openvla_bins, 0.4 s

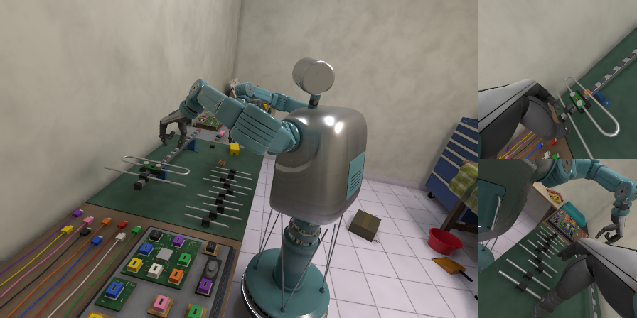R -11 -103 1130, -13 91 40, -25 36 -90, 96, tips 15 -12 123, 21 106 124, 4 106 125. L -234 -54 864, -14 89 43, 97 21 -12, 21, tips 15 -22 124, 15 -72 125, 7 -43 74. Base. Camera 1376, 14 -89 -44

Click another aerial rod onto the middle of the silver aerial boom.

129 134 119 138 118 124 255 128 128 128 128 128 128 128 128 128 128 128 128 128 128 128 55 128 128 128 128 128 128 128 128 128 128 128 128
